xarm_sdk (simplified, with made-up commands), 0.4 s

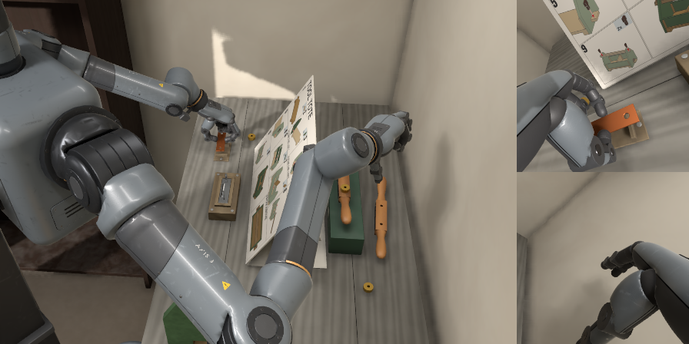R 591 -367 339, 51 -14 -85, 86 20 48, 96, tips 17 -13 122, 29 106 123, 6 107 125, -13 40 67. L 614 163 42, -1 0 -100, -81 59 0, 8, tips 17 -28 108, 25 -61 109, 6 -44 67, -13 -41 59. Base. Camera -188 -747 1063, 53 50 -69, 69 -72 0
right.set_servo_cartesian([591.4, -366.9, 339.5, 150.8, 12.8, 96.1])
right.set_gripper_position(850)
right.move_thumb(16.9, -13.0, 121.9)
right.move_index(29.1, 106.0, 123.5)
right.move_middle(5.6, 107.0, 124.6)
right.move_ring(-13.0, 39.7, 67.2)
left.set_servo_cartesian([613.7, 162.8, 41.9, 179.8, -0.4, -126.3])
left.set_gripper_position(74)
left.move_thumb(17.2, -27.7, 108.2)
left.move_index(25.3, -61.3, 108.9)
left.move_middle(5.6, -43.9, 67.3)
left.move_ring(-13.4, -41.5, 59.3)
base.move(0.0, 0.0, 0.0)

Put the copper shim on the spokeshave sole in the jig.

right.set_servo_cartesian([591.3, -367.1, 339.8, 150.8, 12.8, 96.1])
right.move_thumb(16.8, -12.7, 121.9)
right.move_ring(-12.9, 39.7, 67.1)
left.set_servo_cartesian([608.5, 126.0, 91.7, 190.0, 4.3, -126.7])
left.set_gripper_position(0)
left.move_thumb(18.3, -32.7, 106.2)
left.move_index(25.3, -56.8, 107.3)
left.move_middle(5.6, -44.9, 65.3)
left.move_ring(-13.4, -42.5, 58.3)
